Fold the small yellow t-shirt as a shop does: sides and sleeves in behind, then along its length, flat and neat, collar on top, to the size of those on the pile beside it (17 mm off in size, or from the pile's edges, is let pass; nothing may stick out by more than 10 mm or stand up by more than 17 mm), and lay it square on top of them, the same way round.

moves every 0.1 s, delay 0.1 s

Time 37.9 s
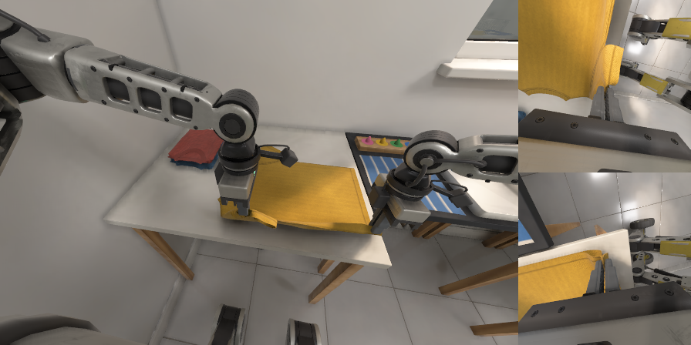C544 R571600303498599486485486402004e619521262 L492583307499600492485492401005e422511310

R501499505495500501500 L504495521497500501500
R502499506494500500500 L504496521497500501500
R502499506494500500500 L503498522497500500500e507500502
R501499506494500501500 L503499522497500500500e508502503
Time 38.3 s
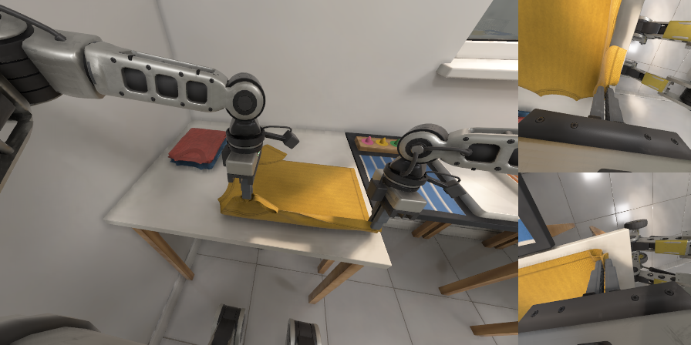C544 R571599305497597477486477404004e617521266 L494581316498599487485487402005e425512311

R501500505494500501500 L504501522497500501500e509505504
R501501506494500501500 L504503521497500501500e510506504
R501501506493500501500 L503504521497500500500
R501500506493500501500 L503505521496500500500
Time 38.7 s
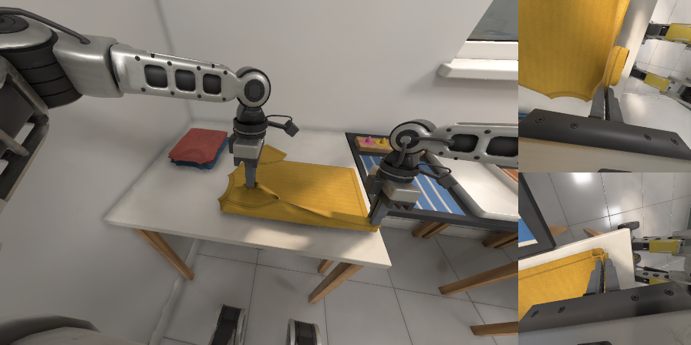C544 R572599308495595469486468406004e613522270 L495582325497598482485482403005e430515313

R501501505493500501500 L503507520496500501500
R501502505493500501500 L503509519497500501500
R501502505494500501500 L503510518497500501500
R501502504494500501500 L503510518496500500500
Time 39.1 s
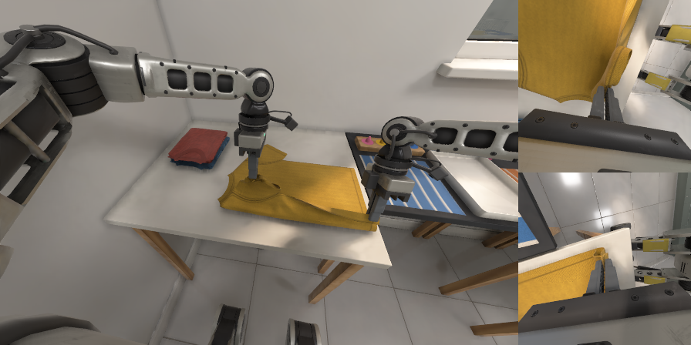C544 R572599310494591459486458410004e610524275 L496585334496597476485476404005e436519315

R501502504493500501500 L503511517496500500500
R500503505493500501500 L503513515497500501500
R500503505494500501500 L502513514497500501500
R501502504494500501500 L502514513497500501500
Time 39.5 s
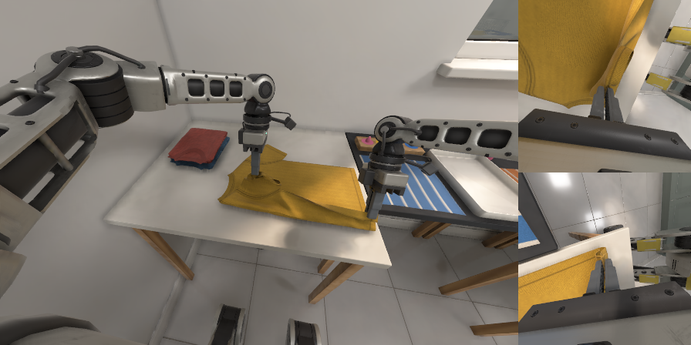C544 R572601312493586450487450415004e606527279 L497590341495595471486470406005e443525316

R501503503494500501500 L502514512497500500500
R500503503494500501500 L502514510497500500500
R500503503495500501500 L501513509497499501500
R500502503495500501500 L501513508498500501500
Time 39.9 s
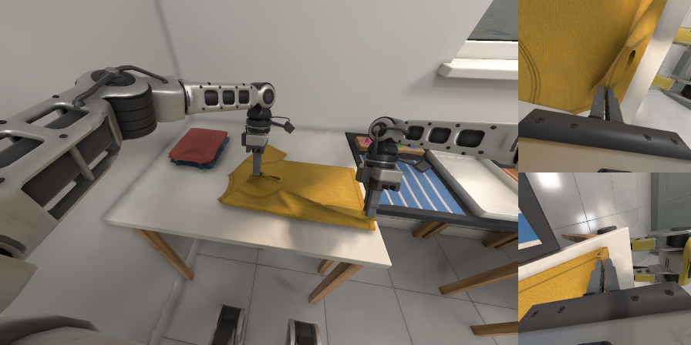C544 R572602313491582443488442419004e602530283 L498596346495594466486465407005e450531316

R501502502495500500500 L501512507498500501500
R501503502495500500500 L501512505498500500500
R501503502496500501500 L501510504498500500500
R500501501 L501506502
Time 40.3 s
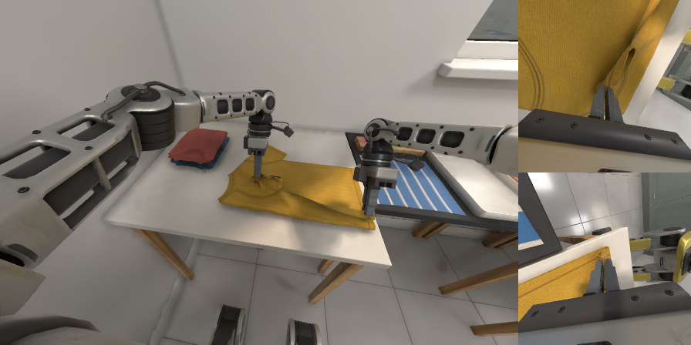C544 R573603314490577437488436424004e598533285 L499601348495592462486462409004e456536316

hold
hold
hold
hold
hold
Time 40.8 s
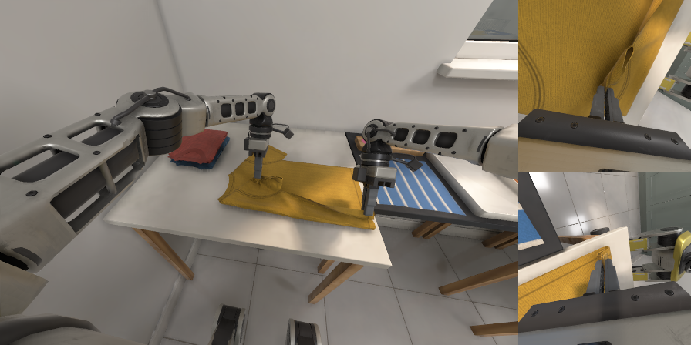C544 R573603314490576436489436424004e598533286 L499602349494592462486462409004e456536316

L498500499499500500500
L497499497
R500501499 L497499495498500501500
L497499495498500501500e497497500
L496500495498500500500e495497501
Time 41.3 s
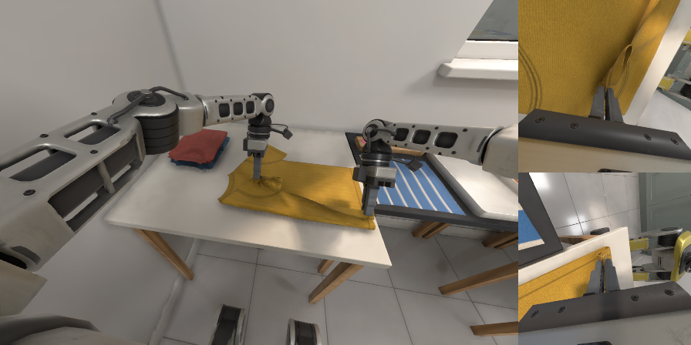C544 R573603314490577436489436424004e598533285 L498602347494591460487459410004e455535316

L496499495498500500500e495497501
R499501500 L496500495497500500500
L498501495495500501500
L497503496494500501500
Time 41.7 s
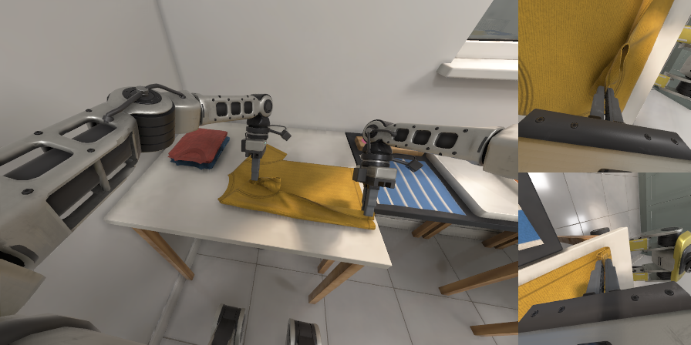C544 R573603314490576436489436424004e598533285 L496601345494590457487456411004e454535316

L498504497494500501500
R500501499 L498505498495500501500
L499505497496500501500
hold
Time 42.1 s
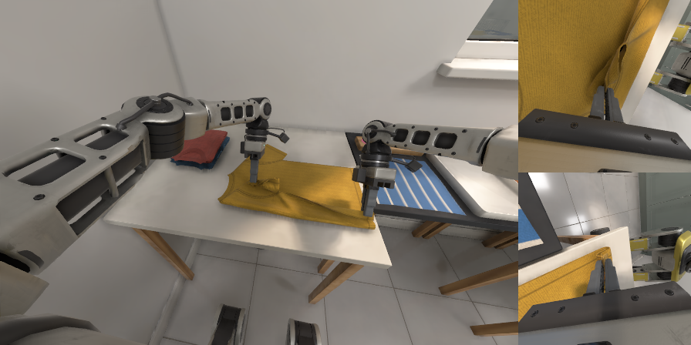C544 R573604314490576436489436424004e598534285 L495603344492586449487449415004e458539315

hold
hold
hold
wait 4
L501495500502500499500
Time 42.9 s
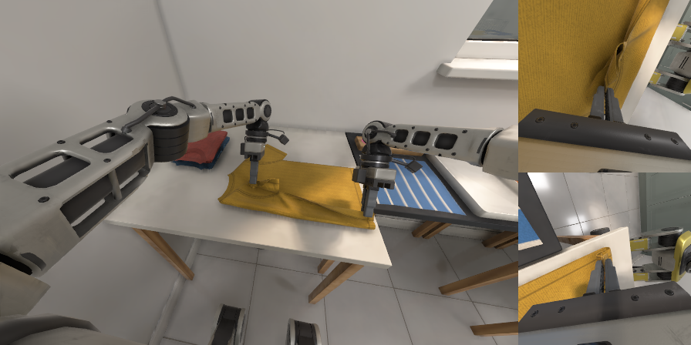C544 R573604314490577436489436424004e598534285 L495604344492585449488448415004e458539315

L501490500504500499500
L500486499505500499500
L500484497506500499500
L500483495507500499500
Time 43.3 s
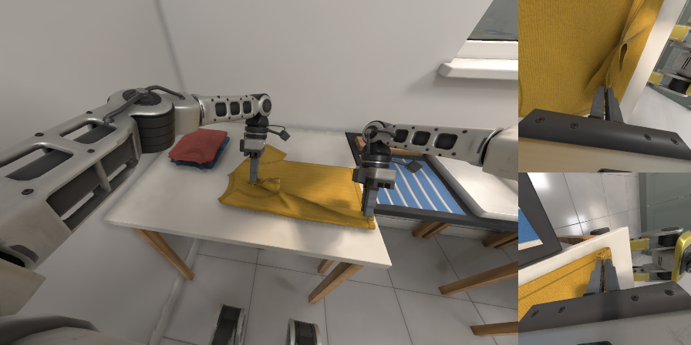C544 R573604314490576436489436424004e598534285 L495598343493589455487454412004e451533316

L500483493507500499500
L499483490506500499500e480480500
L499483487506500499500
L498484484507500499500
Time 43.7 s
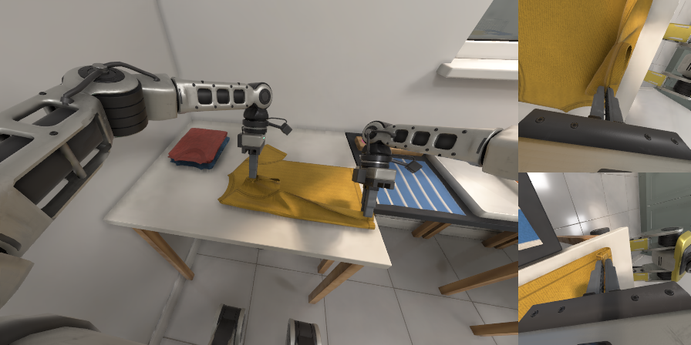C544 R573604314490576436489436424004e598534285 L495591339494593464486464408004e441525316

L497485482507500499500
L497487481508500499500
L497489481509500498500
L497491480509500498500
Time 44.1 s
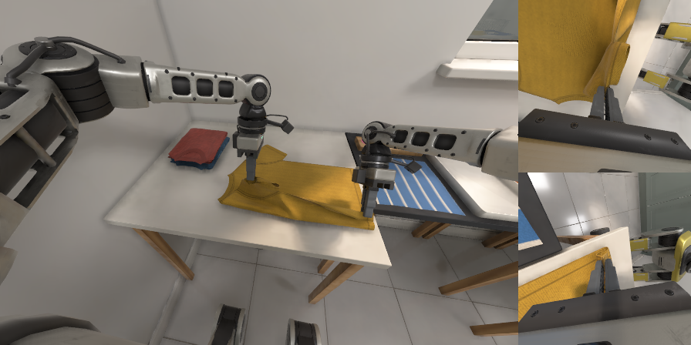C544 R573604314490576436489436424004e598534285 L494586331496597476486476404004e431519314

L497492479509500498500e483485493
L497495479509500499500
L497497481509500499500
L497499483508500499500
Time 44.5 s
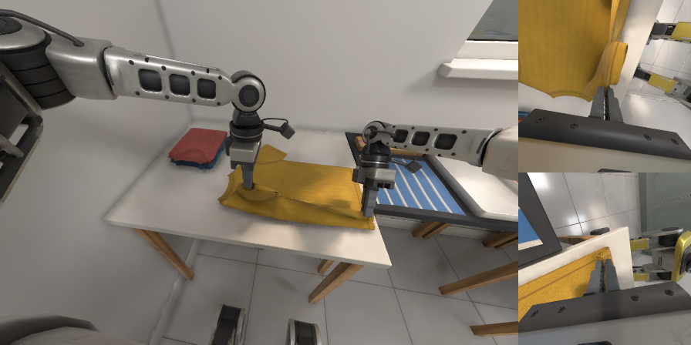C544 R573604314490576436489436424004e598534285 L493583322499600490485490402004e425513311

L498501484506500499500
L498502486505500499495
L498502488504500499500
L499501493
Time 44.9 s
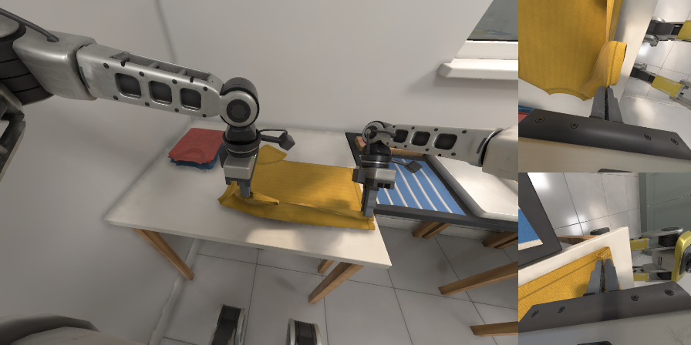C544 R573604314490576436489436424004e598534285 L492584316500600499485499401003e422512310

L500500498501500500500
L500500500
hold
hold
hold
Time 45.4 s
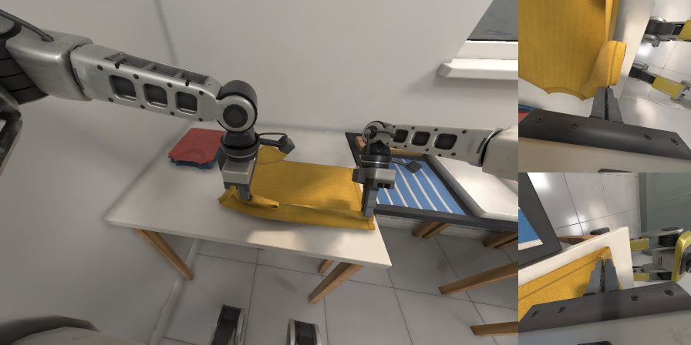C544 R573604314490576436489436424004e598534285 L492584315500600500485500401003e422511310

hold
L499500495501500500500
L499500489502500500500
L499500485503500500500e500493498
L499501483503500500500
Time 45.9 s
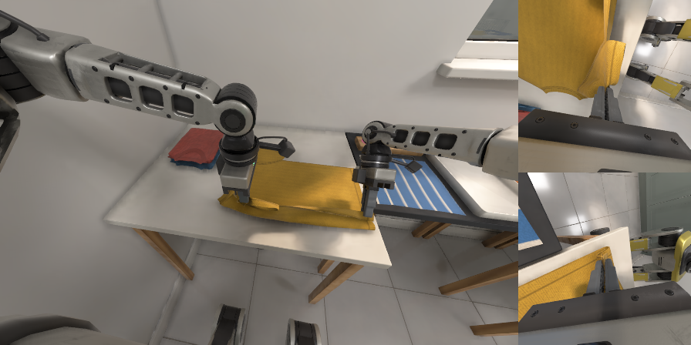C544 R573604314490576436489436424004e598534285 L491584312500600502486502401003e422510309

L499502482502500499500
L498503481502500499500
L498505482503500500500
L499508483503500500500
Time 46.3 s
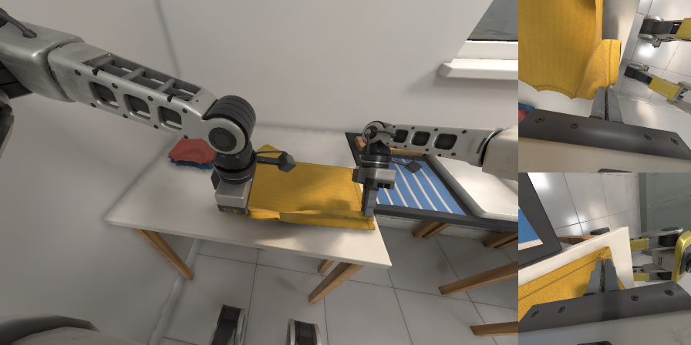C544 R573604314490576436489436424004e598534285 L491585304501600506486506401003e422509309

L499511485
L498513486502500500500
L499513488
L499511491501501499500
